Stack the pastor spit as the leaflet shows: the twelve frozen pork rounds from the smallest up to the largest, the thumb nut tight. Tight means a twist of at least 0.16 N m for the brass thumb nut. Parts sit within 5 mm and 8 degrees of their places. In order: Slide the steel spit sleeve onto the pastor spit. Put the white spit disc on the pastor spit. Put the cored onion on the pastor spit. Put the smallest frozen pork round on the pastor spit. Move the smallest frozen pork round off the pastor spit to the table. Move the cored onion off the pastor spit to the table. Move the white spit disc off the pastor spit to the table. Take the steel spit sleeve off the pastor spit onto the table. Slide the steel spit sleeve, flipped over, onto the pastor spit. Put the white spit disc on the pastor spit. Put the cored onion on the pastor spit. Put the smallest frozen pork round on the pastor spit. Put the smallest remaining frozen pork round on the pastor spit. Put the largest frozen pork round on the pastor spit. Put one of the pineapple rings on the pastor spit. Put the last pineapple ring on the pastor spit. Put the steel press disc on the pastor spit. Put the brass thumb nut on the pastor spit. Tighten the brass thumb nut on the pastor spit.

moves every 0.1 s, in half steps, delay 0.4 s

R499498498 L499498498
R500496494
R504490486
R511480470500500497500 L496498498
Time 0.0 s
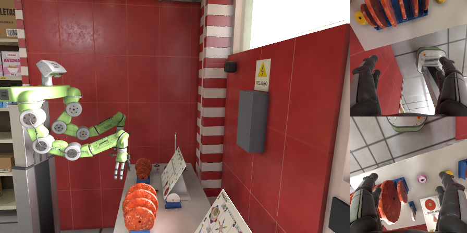C509 R414656609500600500517500599126t518426647i518574647m482574647r482426647e341612590 L387643709500600500484500401126t518574647i518426647m482426647r482574647e320606680

R518470453498498494500
R521466445498498491500
R521466448498498491500
R516474460498498491500
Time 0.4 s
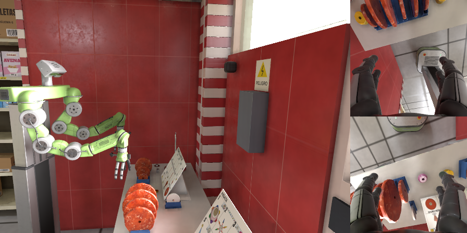C509 R415655607500600500517500599126t518426647i518574647m482574647r482426647e342612590 L387643709500600500484500401126t518574647i518426647m482426647r482574647e320606680

R509484477498498494500
R502492487
hold
hold
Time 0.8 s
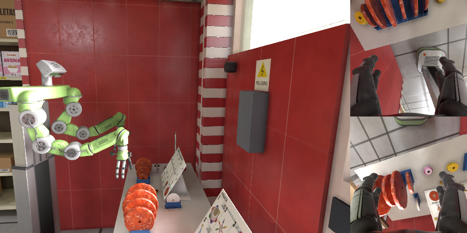C509 R419649597505600499515501599126t518426647i518574647m482574647r482426647e344610586 L387643709500600500484500401126t518574647i518426647m482426647r482574647e320606680

hold
hold
hold
R496498498
hold
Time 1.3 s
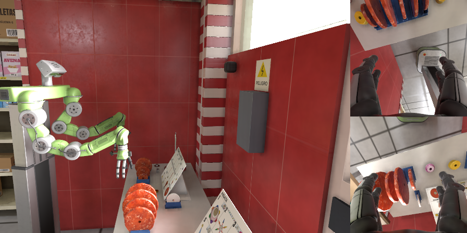C509 R421647594507600498514501599126t518426647i518574647m482574647r482426647e344610585 L387643709500600500484500401126t518574647i518426647m482426647r482574647e320606680

R496498498
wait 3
B504501499
B511502498
B520502497
R504502499500500500500 B527503496
B534504495
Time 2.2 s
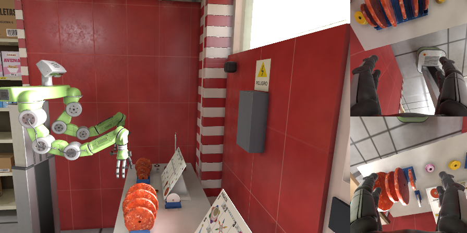C509 R421647594507600497515501599126t518426647i518574647m482574647r482426647e344610585 L387643709500600500484500401126t518574647i518426647m482426647r482574647e320606680

B540505494
L502500499 B545506494
B549507493
B553507492
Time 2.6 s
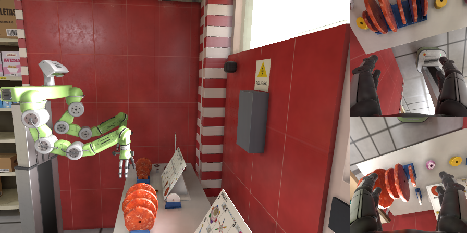C509 R427646593508600497515501599126t518426647i518574647m482574647r482426647e351610584 L394642708500600500483500402126t518574647i518426647m482426647r482574647e328606680

B555507491
B556507491
B557507492
B557507492
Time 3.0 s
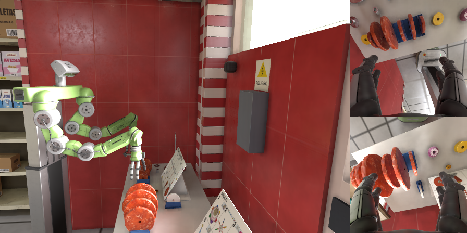C509 R446647589508600497517501599126t518426647i518574647m482574647r482426647e369610582 L415643705500600500481500402126t518574647i518426647m482426647r482574647e348606678

B555506492
B552506492
B548506493
B543506493
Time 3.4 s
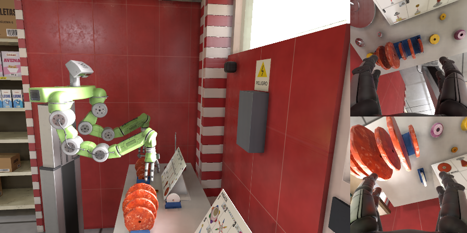C509 R469647584508600497520501598126t518426647i518574647m482574647r482426647e392610579 L442643700500600500478500402126t518574647i518426647m482426647r482574647e373606675

B537505494
B530504495
B524503497
B517502498
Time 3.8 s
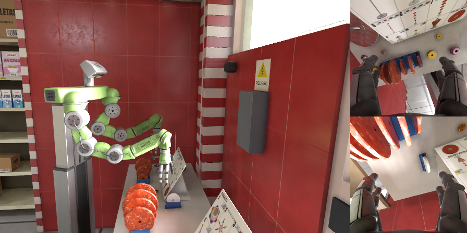C509 R491647578507600497522501598126t518426647i518574647m482574647r482426647e413610575 L466643695500600500476500403126t518574647i518426647m482426647r482574647e397606672

B509501499
hold
hold
hold
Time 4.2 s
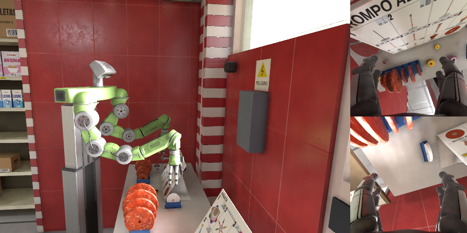C509 R504647575507600497523502597126t518426647i518574647m482574647r482426647e426610573 L481643692500600500475500403126t518574647i518426647m482426647r482574647e411606669

hold
hold
hold
hold
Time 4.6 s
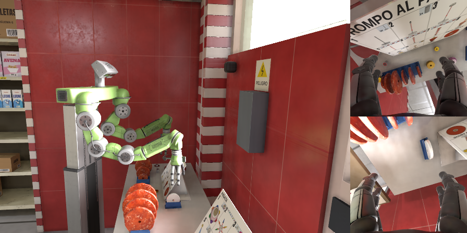C509 R506647574507600497524501597126t518426647i518574647m482574647r482426647e428610572 L483643691500600500475500403126t518574647i518426647m482426647r482574647e413606669

hold
hold
R501492510503500497500 L493500511
R507488526507500496500 L492506525t500497500i500503500m500503500r500497500
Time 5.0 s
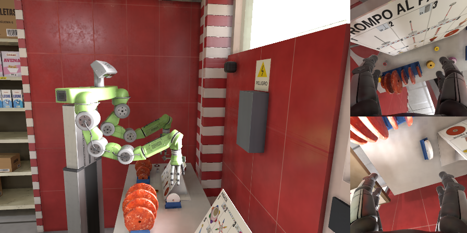C509 R506647574507600497524501597126t518426647i518574647m482574647r482426647e428610572 L483643691500600500475500403126t518574647i518426647m482426647r482574647e414606669

R510476552513498491500 L488516547500498500500t500492500i500509500m500509500r500491500
R511462575521496487500 L484522567498494501500t500488500i500512500m500512500r500488500e512520516
R506452587525496486500 L482524574497482505500t500490500i500511500m500511500r500489500e518514521
R500448592526498488500 L482524571497472508500t500492500i500511500m500511500r500489500e521504524
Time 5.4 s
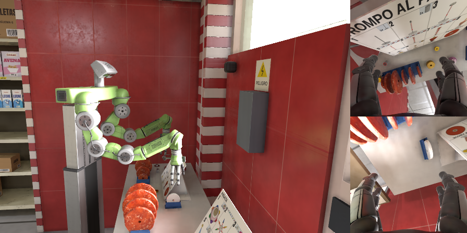C509 R506646575508600497524501597126t518426647i518574647m482574647r482426647e428610572 L482643692500600500474500403126t518574647i518426647m482426647r482574647e414606669

R496444590526496488500 L484522561498468510500t500494500i500511500m500511500r500489500e522500526
R495442589526496488500 L486520551498468510500t500495500i500511500m500511500r500489500
R493442587526496491500 L487520543498468510500t500494500i500511500m500511500r500489500
R493442587526496491500 L489518539498468510500t500493500i500511500m500511500r500489500
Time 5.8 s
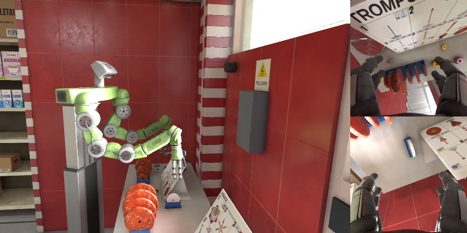C509 R509639590516598511521486597126t518426647i518574647m482574647r482426647e428608575 L480648705498600498481498402107t518562647i518439647m482439647r482561647e416609673

R493440587525496492500 L489518539497468508500t500492500i500511500m500511500r500489500
R492438586526496493500 L489518539497468508500t500491500i500512500m500512500r500488500
R492438586525496495500 L489518536498468510500t500491500i500512500m500512500r500488500
R492438586525494495500e506492513 L490520535498468510500t500491500i500506500m500506500r500494500e518484527
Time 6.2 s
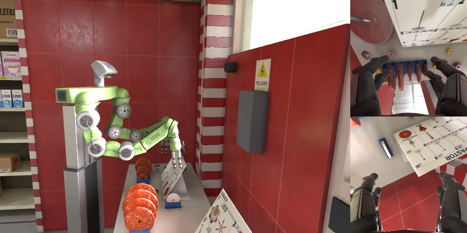C509 R509627610523593529517467593126t518426647i518574647m482574647r482426647e427606579 L477653717491599494505494400086t518554647i518452647m482452647r482548647e420608678

R491436584525494495500e515490527 L489520533497468508500t500490500i500506500m500506500r500494500e516482528
R489434583525496495500e515486527 L489520533497470508500t500488500e516482531
R489434583523496496500e512478526 L489520530497470508500t500496499i500508498m500508498r500492498
R491434582524496498500 L489522530498468510500t500486496i500523493m500523493r500477493
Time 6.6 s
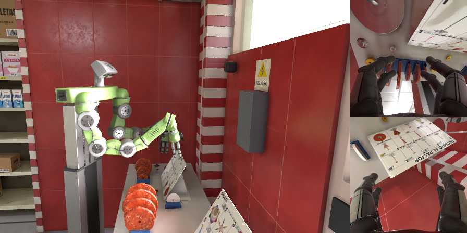C509 R508616627527586544513452587126t518426647i518574647m482574647r482426647e428603584 L475656724487598488526492404065t518545647i518464647m482464647r482536647e424606684

R490434580524494498500 L489524530498468510500t500497499i500503499m500503499r500497499
R490432580524494498500 L489524530497468508500t500499501i500493502m500493502r500507502
R490430580523494499500 L489526528497468508500
R490430580523496499500 L488530526497468508500
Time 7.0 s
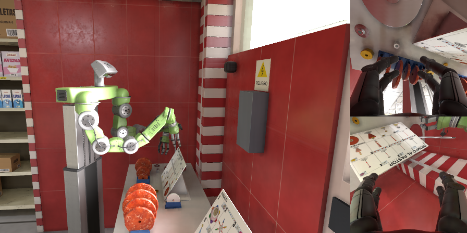C509 R506600649528575560508436576126t518426647i518574647m482574647r482426647e430599589 L473662732483597480551492414043t518531647i518472647m482472647r482528647e428602691

R490428580523496499500 L488532526497468508500
R490428577523494499500 L487536525497468508500
R489426576521494500500 L487542522498470510500e510514533
R489426576523494502500 L487548519499472508500
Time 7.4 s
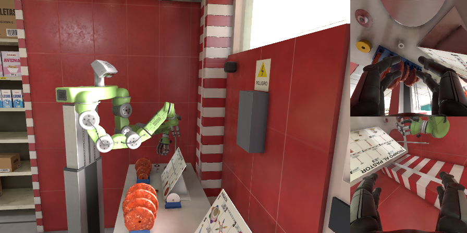C509 R505586667525564573505424565126t518426647i518574647m482574647r482426647e433593596 L471668739481594473570494429037t518528646i518474646m482474646r482526646e431601699

R487426574523494502500 L489552512500476506500
R487420574524494500500 L491548505500484503500
R485424571523494502500 L492538497498492501500
R482426565523494502500 L495522497500496500500
